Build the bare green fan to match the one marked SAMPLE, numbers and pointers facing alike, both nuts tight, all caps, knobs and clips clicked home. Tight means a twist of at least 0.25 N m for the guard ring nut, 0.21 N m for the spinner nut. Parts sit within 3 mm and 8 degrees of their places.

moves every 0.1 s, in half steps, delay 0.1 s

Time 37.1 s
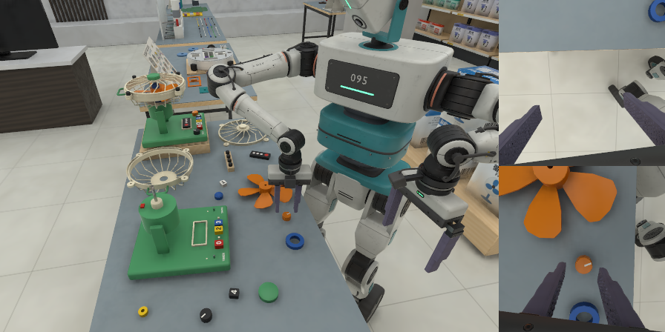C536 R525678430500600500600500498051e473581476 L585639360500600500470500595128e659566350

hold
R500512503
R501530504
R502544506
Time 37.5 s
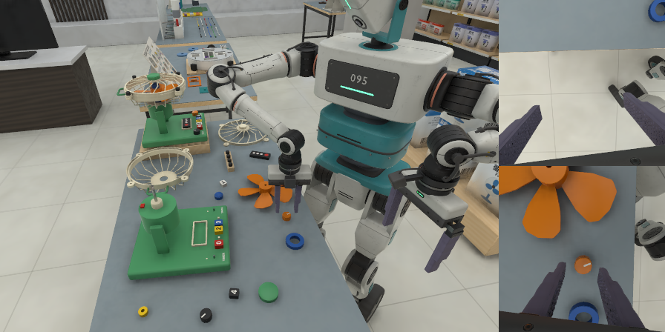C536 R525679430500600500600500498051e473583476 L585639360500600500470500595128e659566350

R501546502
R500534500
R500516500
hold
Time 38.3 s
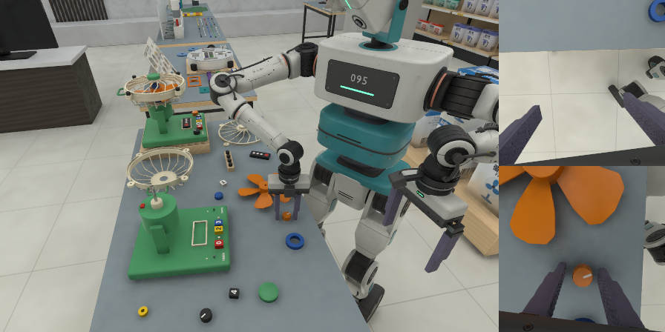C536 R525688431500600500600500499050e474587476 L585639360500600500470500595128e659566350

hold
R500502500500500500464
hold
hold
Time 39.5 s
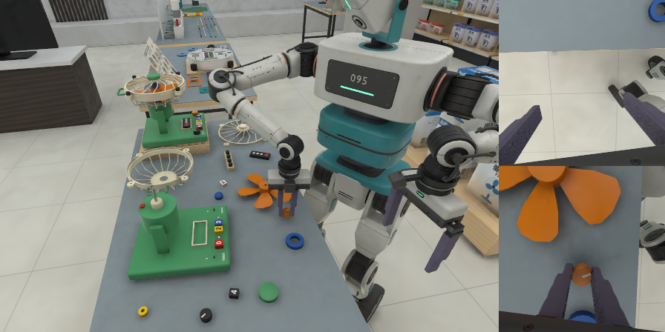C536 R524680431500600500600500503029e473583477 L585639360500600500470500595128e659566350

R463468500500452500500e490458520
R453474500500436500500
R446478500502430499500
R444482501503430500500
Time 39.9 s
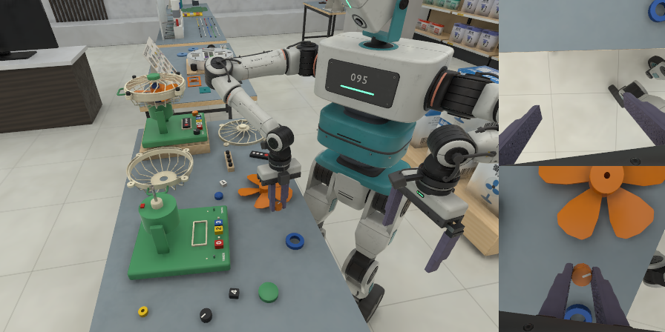C536 R516675431500600499592500539029e471576481 L585639360500600500470500595128e659565350

R444484501501428502500
R444486501500426500500
R443486500500428500500
R442488502500428500500
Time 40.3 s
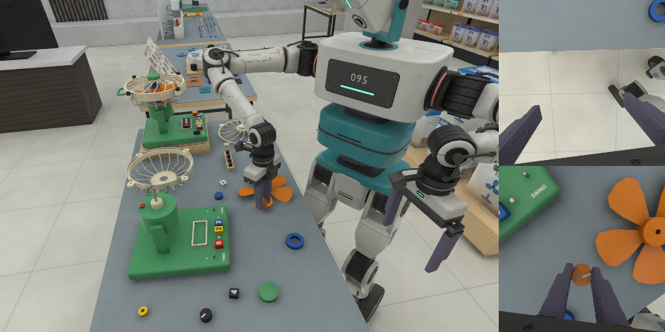C536 R503671431501600500558500582029e469572489 L585639360500600500470500595128e659566350

R442488502500426500500e496484528
R444488501500426500500e499484518
R443486500501428502500
R441486501501428502500
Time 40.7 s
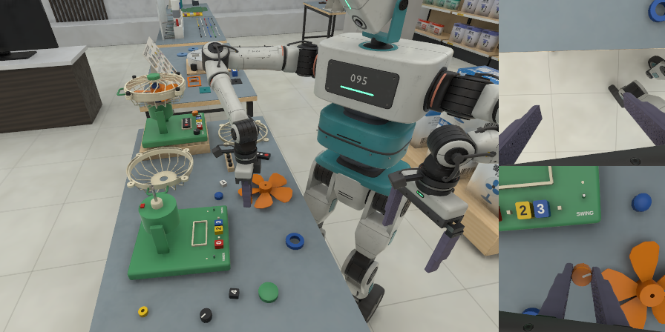C536 R489668431501600500500500600029e468568496 L585639360500600500470500595128e659566350

R441488501500426500500
R443490500500426500500
R443492500500428500500
R444492501500428500500
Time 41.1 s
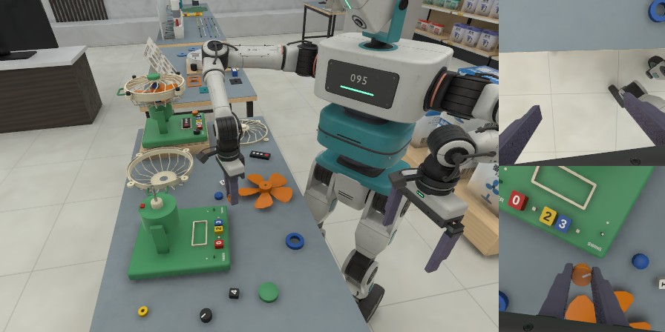C536 R476666431501600501447500585029e467569500 L585639360500600500470500595128e659566350

R445496503498428501500e500496510
R448500501500430503500
R456502500501444502500
R466510500500462500500
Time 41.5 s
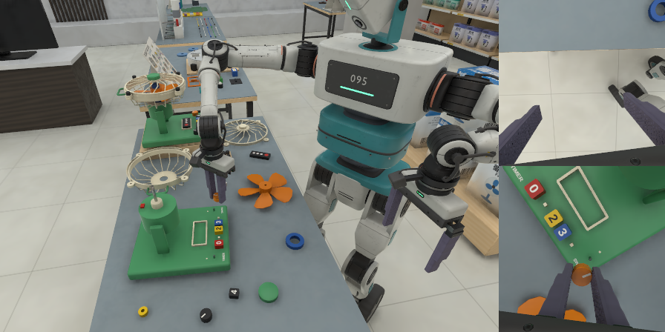C536 R465665432500600501413500549029e467569500 L585639360500600500470500595128e659566350

R480520500498480501500
R494526499
R500518500
R500506500500500500500
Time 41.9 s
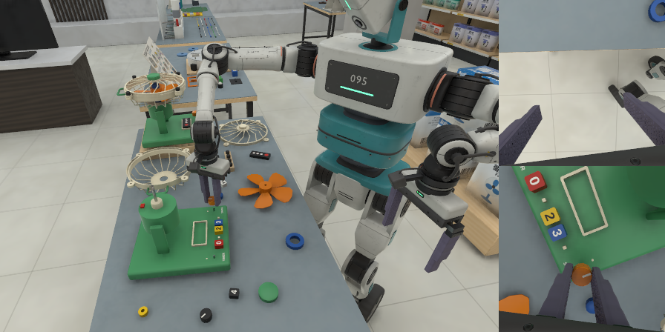C536 R463670432500600500409500541029e467571500 L585639360500600500470500595128e659566350

hold
hold
R501514502
R501528502
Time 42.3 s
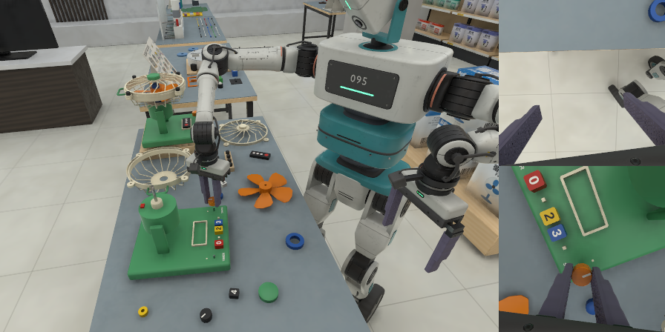C536 R463671432500600500409500541029e467572500 L585639360500600500470500595128e659566350

R503530500
R502524499
R500524500
R500524500
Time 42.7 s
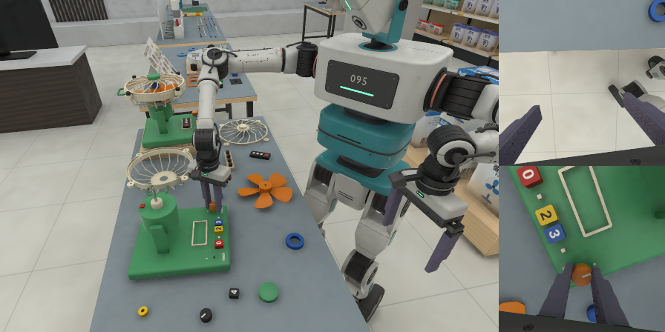C536 R463677432500600500409500541029e467575498 L585639360500600500470500595128e659566350

R501522502
R501518502
hold
hold
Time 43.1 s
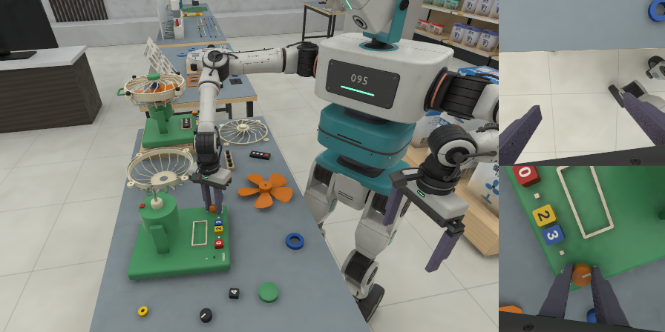C536 R463679432500600500409500541029e467576498 L585639360500600500470500595128e659566350

hold
hold
R501504502
R501496502
R501492502
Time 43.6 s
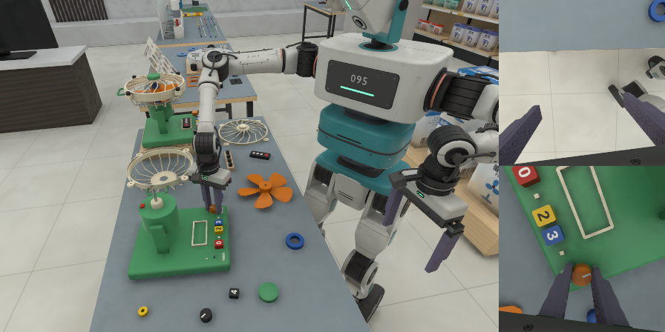C536 R463679432500600500409500541029e467576498 L585639360500600500470500595128e659566350

hold
R501494502
R501496502
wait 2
R501496502502500499510
R501496502502500499509
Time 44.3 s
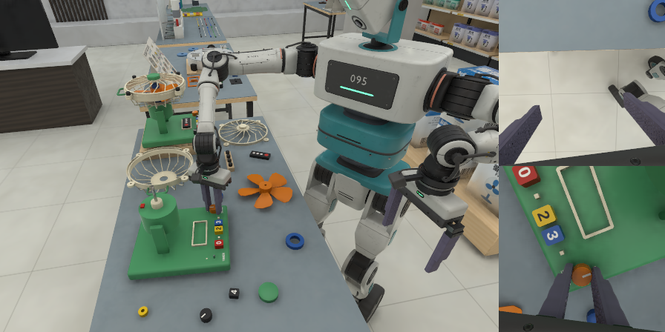C536 R463679432500600500409500541029e467576498 L585639360500600500470500595128e659566350

hold
hold
hold
hold
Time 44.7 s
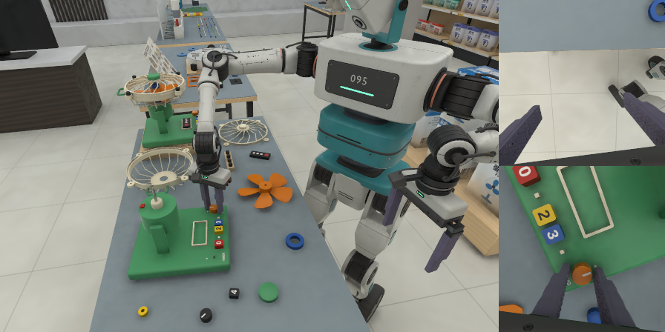C536 R463678432500600501409500542038e467576498 L585639360500600500470500595128e659566350

R500488500 L492506499500508500460
R500468500 L479514495500520500460
R505446506500506500500e499468516 L465524493500538500460
R513428518500516500500 L453534490500556500500
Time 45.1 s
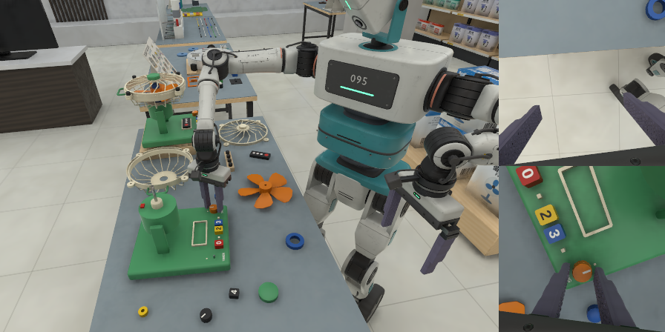C536 R463673432500600501409500542038e467572500 L582641359500600500480500598126e654566348

R526422536500532500500 L445540488500568500460
R539426553500550500500 L439542488500572503460
R545428561500562500500 L436542487500572503460e435508488
R547430565502564499500 L436544487498572501460e431508491
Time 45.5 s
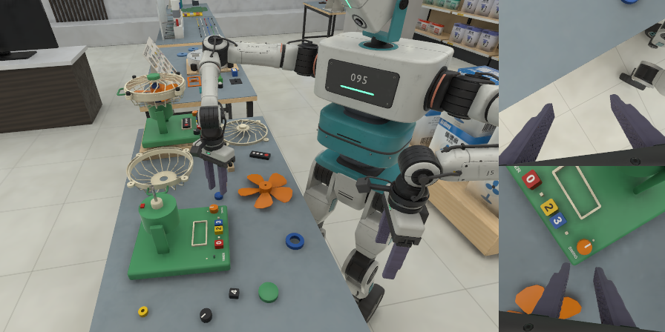C536 R468659439500600500421500562038e467566510 L571649357501600500525499597088e644567345

R547432565502564499500 L436544487498572501460e431516493
R546432563500564497500 L436544487500572503500e436516497
R541444557500556497500 L439544488500572503479
R534462547502542499500 L447542489498572501500
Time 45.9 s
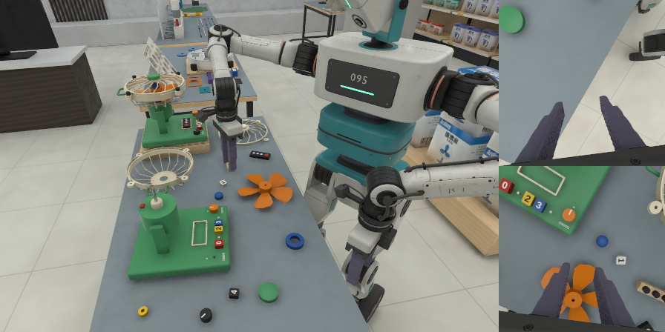C536 R480642455499600499464501593038e472562531 L556660354501600500577499564046e625571344

R522480531503526498500 L456536490498562501500
R509492513 L470532492500546503500
L482522496500528503500
R502500499
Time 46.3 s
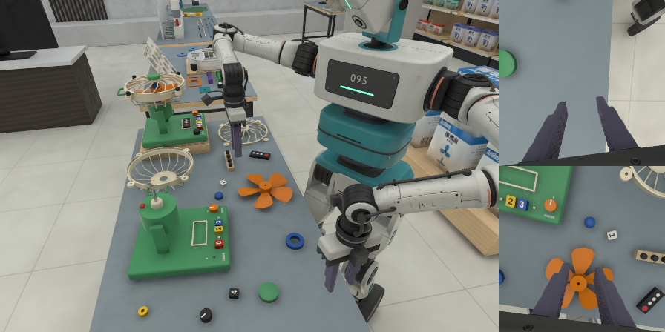C536 R484638460500600500480500598038e473562534 L547668353500600500596500528046e617575345

R502502499500500500500
hold
R500500500 L499500498
hold
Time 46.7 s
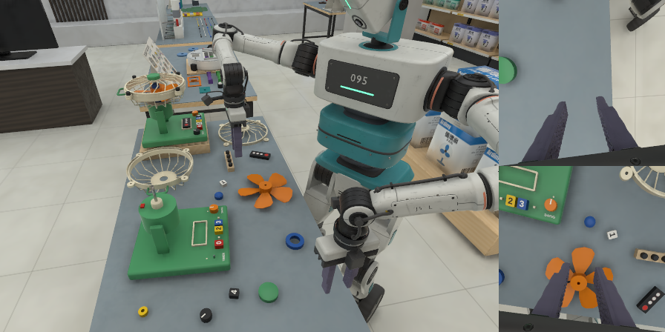C536 R484638460500600500480500598038e473562534 L547668353500600500597500525046e617575345

hold
B499500498
B499500493
B500500484
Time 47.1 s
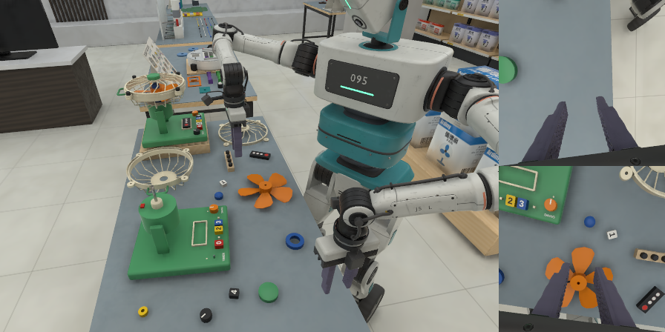C536 R484638461500600500480500598038e474562535 L546668353500600500597500525046e616575345

B500500475
R498500501 B500500467
R500500503 B500500460
L498500501 B500500453
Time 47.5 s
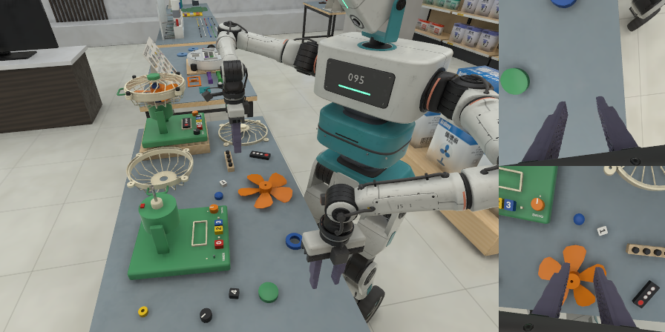C536 R483638470500600500489500599038e481562547 L537668358500600500599500517046e604575343

B500500446
B500500440
R501500502 B500500434
L500500500500502500500 B500500430
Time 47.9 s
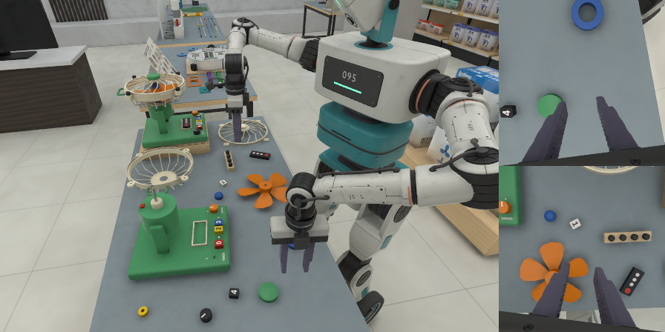C536 R484638490500600500506500600038e496562567 L518668370500600500600500500046e580575344

B500500426
L500500503 B500500423
B500500420
B500500419
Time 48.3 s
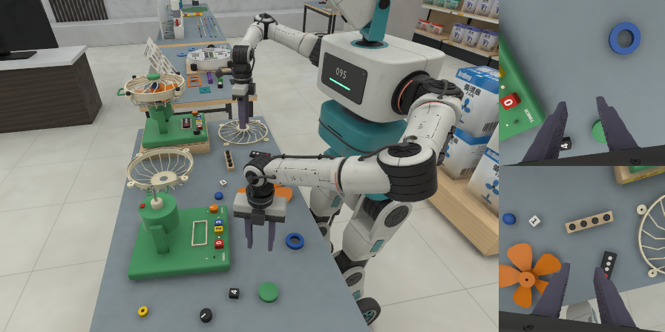C536 R491638515500600500528500596038e521562588 L496668391500600500597500476046e550576352

B500500419
B500500419
B500500420
B500500423
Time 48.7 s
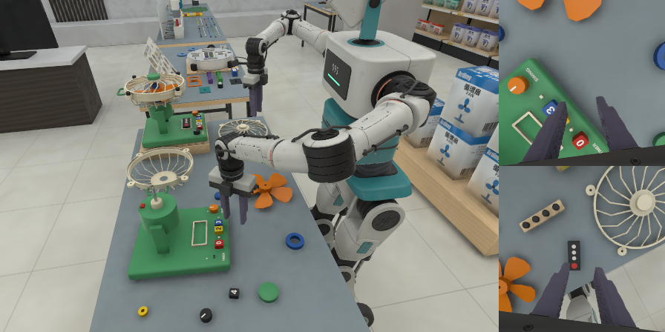C536 R503638537500600500549500587038e544562600 L480668415500600500590500455046e528576362

B500500426
B500500429
L499498498 B500500434
B500500440
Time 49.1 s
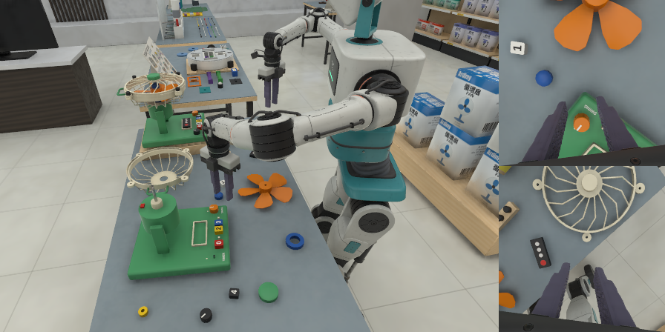C536 R520638557500600500567500574038e575562608 L470668443500600500577500436046e505576381

B500500446
B500500452
B500500459
B500500467
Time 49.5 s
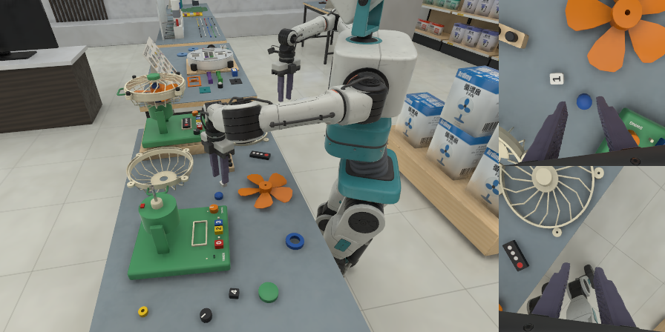C536 R537638569500600500580500560038e602562610 L467668466500600500564500423046e489575401

L500500497 B500500475
R499500498 L500502497500498500500 B500500483
R497500500 B500500491
R497500500 L499500498
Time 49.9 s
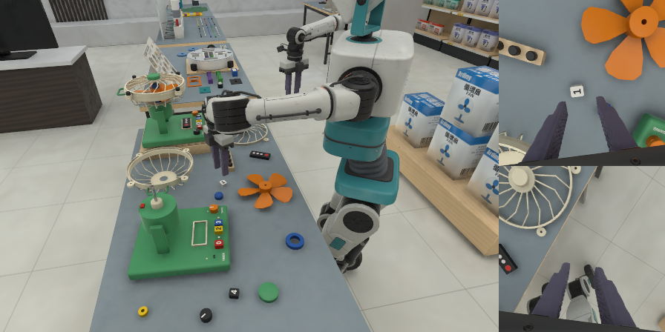C536 R544638573500600500584500554038e610562609 L467668475500600500559500419046e485576407

hold
hold
hold
L500504500
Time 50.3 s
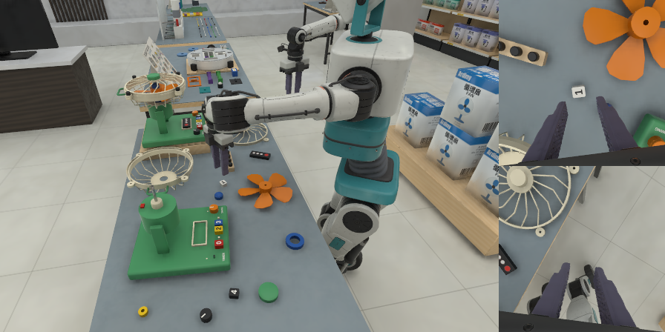C536 R544638573500600500584500554038e609562609 L467668475500600500559500419046e485575407

L501520504
L501536509500502500500
L503544510500504500500
L501538509
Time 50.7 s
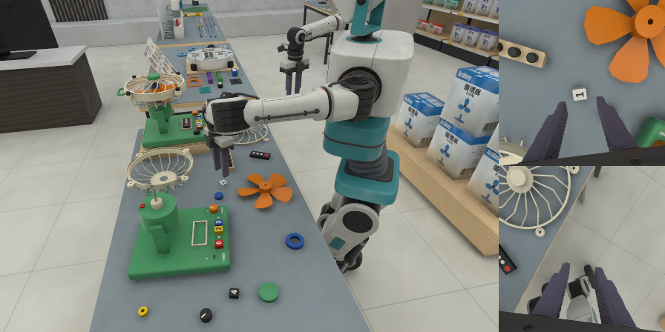C536 R544638573500600500584500554038e609562609 L467673476500600500558500419046e484579409

L502522506500502500500
L500508503
hold
hold
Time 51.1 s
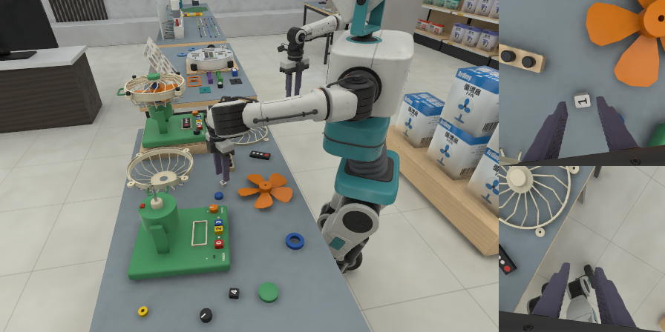C536 R544638573500600500584500554038e609562609 L467678477500600500557500418046e484581411

L500518497
L500538497
L500544497
L499536498
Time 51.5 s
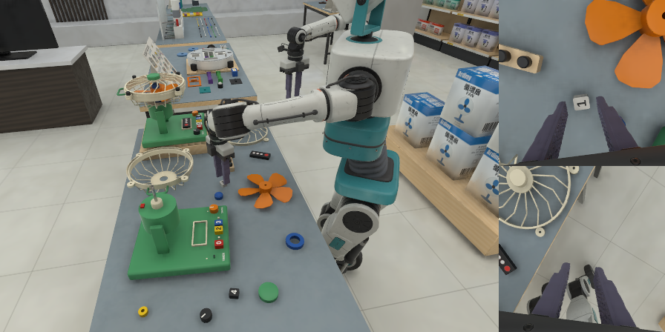C536 R544638573500600500584500554038e609562609 L467682477500600500557500418046e484583411

L500522500
hold
hold
L500498500500500500460
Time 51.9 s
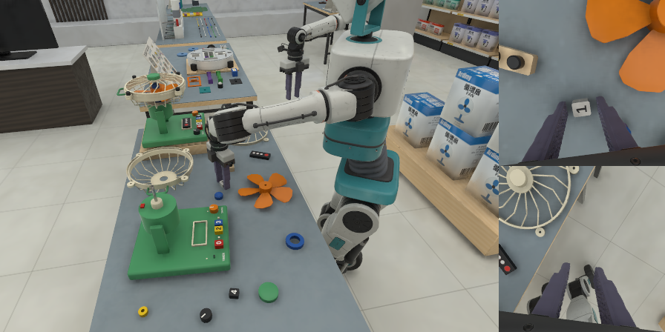C536 R544638573500600500584500554038e609562609 L467687477500600500557500418046e485586412

L500498500500500500460
L500500500500500500460
hold
L500500500500500500475
hold
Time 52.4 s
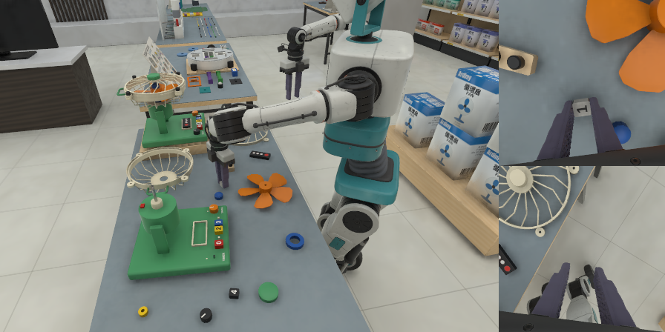C536 R544638573500600500584500554038e609562609 L467687477500600500557500418025e485586412

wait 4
L500478500e497480500
L501452494500498500500
L502438462500490500500
L502436424500478500500
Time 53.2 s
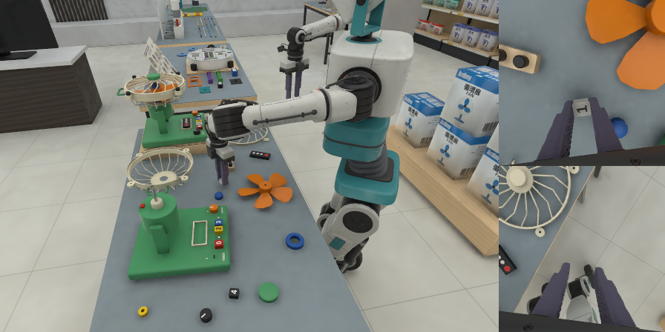C536 R544638573500600500584500554038e609562609 L467680476500600500558500419025e485580407

L503444396500462500500
L506458382499450498500
L505468378500444497500e551482393
L505472375499442498500
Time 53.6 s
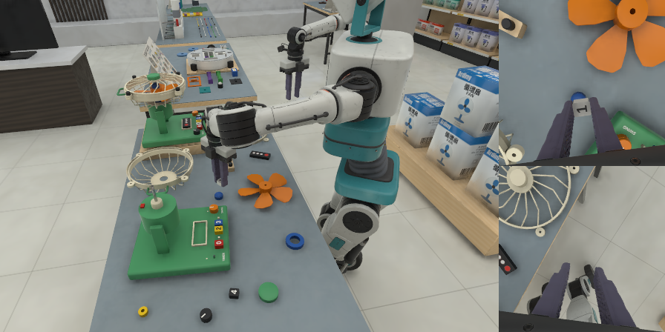C536 R544638573500600500584500554038e609562609 L468669453499600501580501440025e494575383

L506482372499442498500
L506492372499442498500
L504496370499442498500
L504500373499446498500
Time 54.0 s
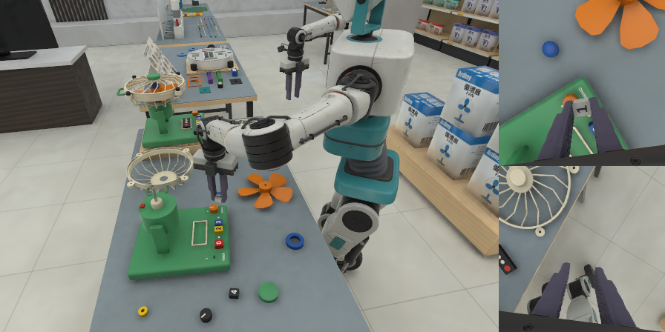C536 R544638573500600500584500554038e609562609 L469665425500600501598500481025e511575362

L505506385499458498500
L503514406497472500500
L503522446497486500500
L500528483
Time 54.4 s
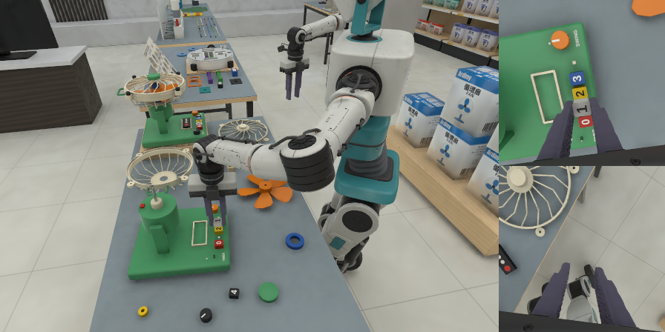C536 R544638573500600500584500554038e609562609 L470667402500600500600500509025e523576354

L499518498
hold
hold
L501516502
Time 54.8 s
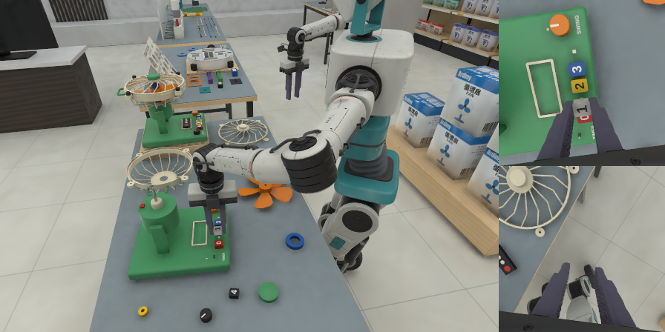C536 R544638573500600500584500554038e609562609 L470670401500600500600500510025e522576355

L501532502
L500532500
L500522500501500502500
L500518500
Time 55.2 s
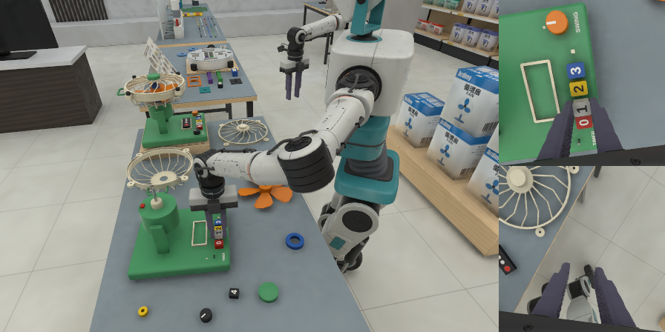C536 R544638573500600500584500554038e609562609 L470676401501600500600499509025e520577356

L502516499
L500516500
L500518500
hold
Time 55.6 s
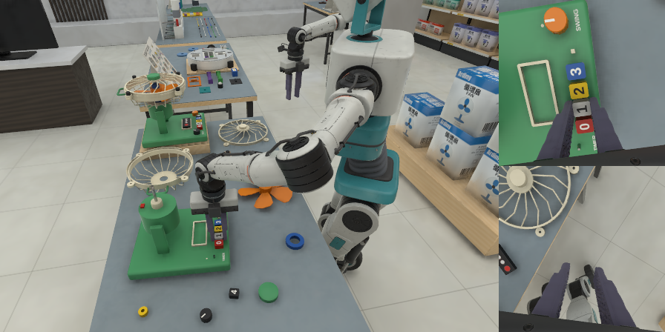C536 R544638573500600500584500554038e609562609 L470678401500600500600500510025e520577356

L502520499
hold
hold
L502506499
L502496499
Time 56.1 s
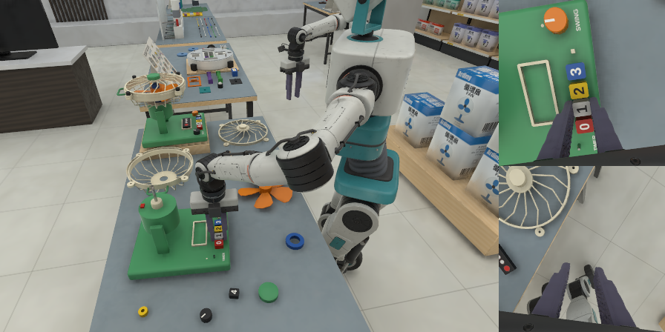C536 R544638573500600500584500554038e609562610 L470678401500600500600500510025e520577356

L500494500
hold
L500496500
hold
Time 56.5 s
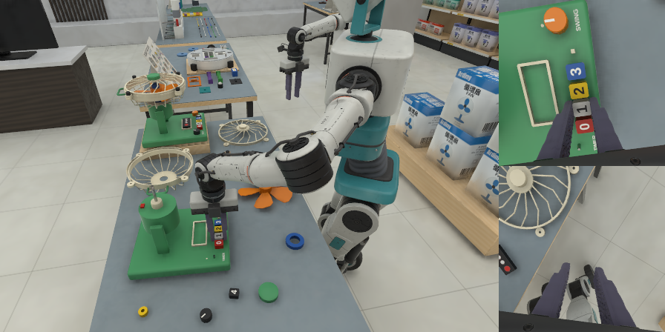C536 R544638573500600500584500554038e609562609 L470678401500600500600500510025e520577356

L500498500
hold
hold
L500498500500500500510
L500498500500500500509
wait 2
L500488500
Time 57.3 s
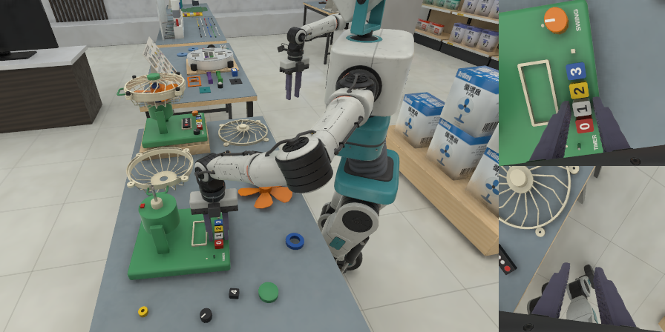C536 R544638573500600500584500554038e609562609 L470677401500600500600500510034e520577356

L500468500
L507454480
L520452443500504500500e562502470
L528464410500510500512e584510463
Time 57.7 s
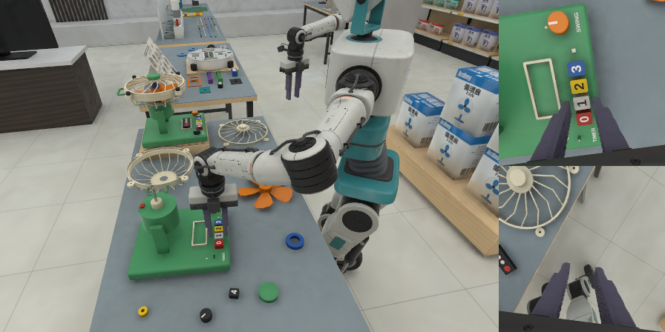C536 R544638573500600500584500554038e609562609 L471670398500600500600500509034e528576352

Re500506500 L535486388500516500500e592514467
L536510380499518498500e584510476
L537532384499520498500e570504484
L532546402499518498500e546502491
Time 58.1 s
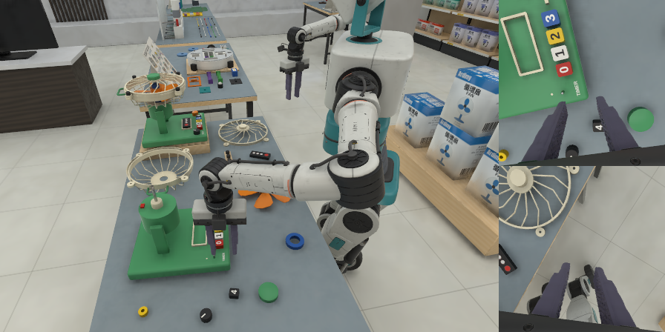C536 R544638573500600500584500554038e609562610 L478668373500600500600500497046e546579346

L521550427500512500500
L511538457498506501500
L505516484
L500502497
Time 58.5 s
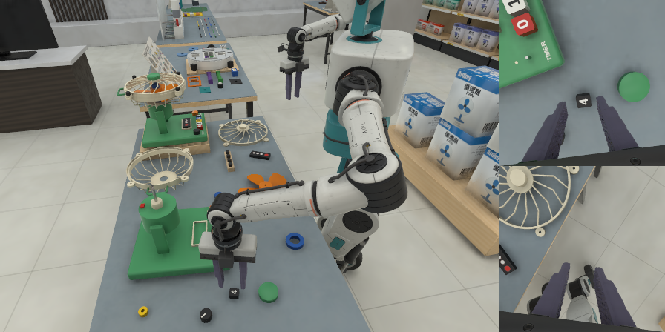C536 R544638573500600500584500554038e609562610 L482677360500600500599500489046e549579346

L500500500
hold
L501512502
L503530500
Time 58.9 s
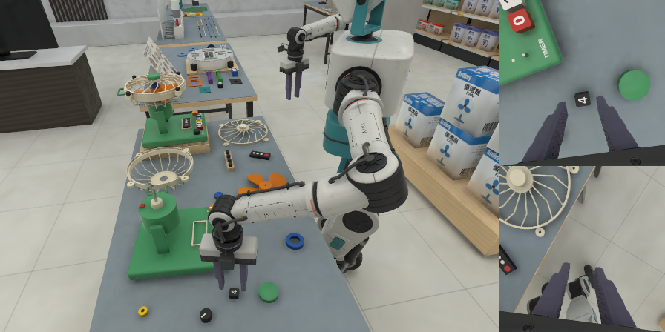C536 R544638573500600500584500554038e609562610 L482678360500600500599500489046e549579346

L502542499
L502542499
L500530500
L500512500
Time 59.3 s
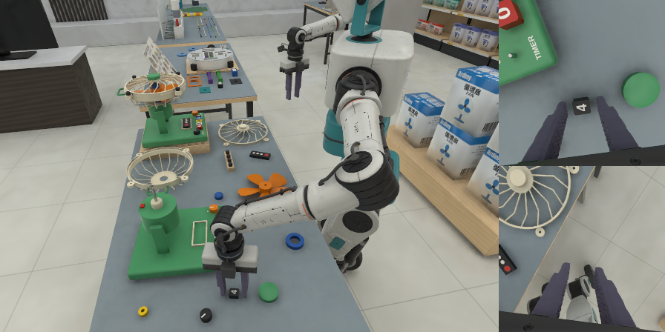C536 R544638573500600500584500554038e609562610 L483687360500600500599500489046e544578346

hold
hold
L500500500500500500460
L500500500500500500460
L500500500500500500460
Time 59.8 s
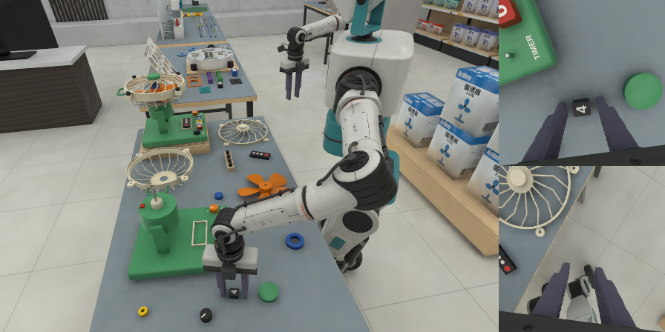C536 R544638573500600500584500554038e609562610 L483687360500600500599500489043e544578347

L500500500500500500468
hold
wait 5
L500476500
L498452504e526508496
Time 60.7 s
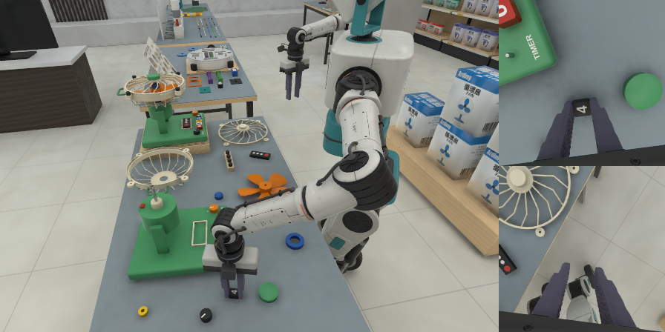C536 R544638573500600500584500554038e609562610 L483687360500600500599500489025e544578347

L495434524500498500500
L488426548500496500500
L481432573499492498500
L477446591500490497500
